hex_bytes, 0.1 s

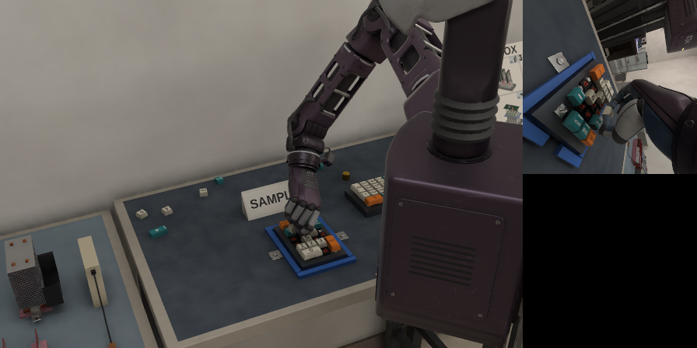R 30 716 963, -46 87 -20, 36 -2 -93, 6, tips 15 26 90, 15 52 91, 6 37 57, -8 34 51, -18 34 46. Base. Camera 758, -2 52 85, 100 4 0

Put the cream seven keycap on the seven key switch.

80D8098147F98087EAF5D800800800800800800800800800800800800800800800800800800
